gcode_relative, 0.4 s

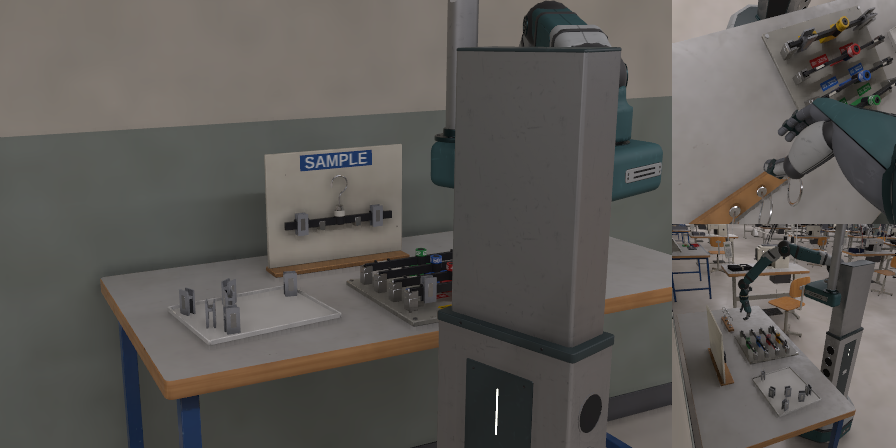R 499 417 118, 60 4 -80, -80 -6 -60, 44, tips 15 18 125, 21 76 126, 4 76 125. Base. Camera -1162 -756 593, 64 73 -23, 75 -66 -1

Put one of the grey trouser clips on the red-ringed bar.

M100 (base) 7.2 0.7 13.0
